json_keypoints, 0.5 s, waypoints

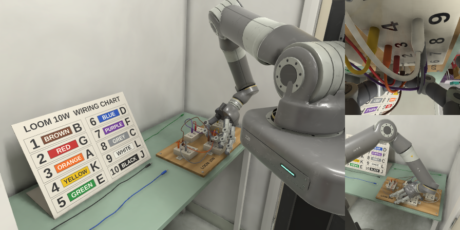R 39 -475 66, 70 21 -68, -29 96 -1, 1, tips 0 -14 158, 30 94 177, 0 11 162, -30 96 176. Base. Camera 464 377 562, -27 -88 -38, -96 29 1
{"arm": {"points": [-45.5, -500.7, 147.2, 41.8, -485.4, 65.6, 35.6, -465.4, 65.5], "thumb": [0.0, -13.6, 158.5], "index": [30.3, 94.5, 176.8], "middle": [0.0, 10.6, 161.9], "ring": [-30.3, 95.6, 176.3]}, "base": [0.0, 0.0, 0.000]}

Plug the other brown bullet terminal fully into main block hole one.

{"arm": {"points": [-45.5, -500.7, 144.7, 41.6, -485.0, 63.1, 35.8, -465.9, 63.0], "thumb": [0.0, -7.1, 154.7], "index": [30.3, 94.7, 176.2], "middle": [0.0, -0.4, 155.7], "ring": [-30.3, 95.5, 175.9]}}
